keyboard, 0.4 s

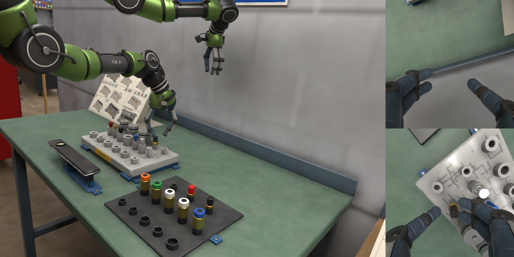R -89 331 922, -6 100 0, -97 -6 -23, 26, tips 0 -22 146, 12 21 147, -12 21 147. L 86 128 1150, 0 100 -1, -39 1 92, 53, tips 0 36 146, 12 -34 147, -12 -34 147. Base. Camera 440, 3 32 95, 100 -9 0

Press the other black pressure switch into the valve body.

R> d45 f2 s78 e4 l1 x1
